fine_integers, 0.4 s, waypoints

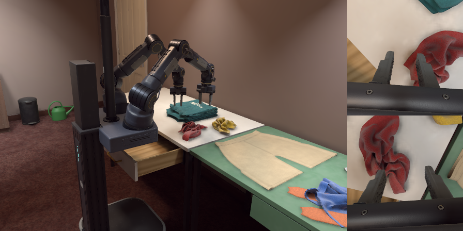R 588 -60 991, 0 0 -100, 40 -92 0, 59. L 508 132 941, -3 -6 -100, 82 -57 1, 34. Base. Camera -519 -1323 1491, 53 78 -33, 83 -56 2
58785,-6019,99076,-30742,-6368,16,5903,50809,13207,94150,27470,14394,-897,3368,0,0,0

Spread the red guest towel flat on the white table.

61258,-5322,95357,-30513,-7591,-14,5603,49251,11640,93425,24115,18157,-1636,3668,2,-1,0
